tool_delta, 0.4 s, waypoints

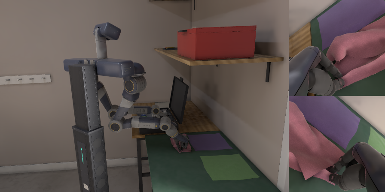R 213 706 1323, -1 100 9, 99 0 17, 0, tips 16 38 125, 21 51 126, 6 44 64, -10 41 57, -21 40 52. L 181 707 1535, 3 100 -8, -100 2 -10, 0, tips 15 -37 124, 17 -50 125, 6 -44 63, -10 -41 57, -21 -41 51. Base. Camera 721, -1 25 97, 100 4 0

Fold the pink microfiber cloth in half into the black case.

R502500480501499500500t500513496i498489496m500501499r500501499l500501499 L501505485500500500500t501490497i503512496m500500500r500498499l500499500 B500500500
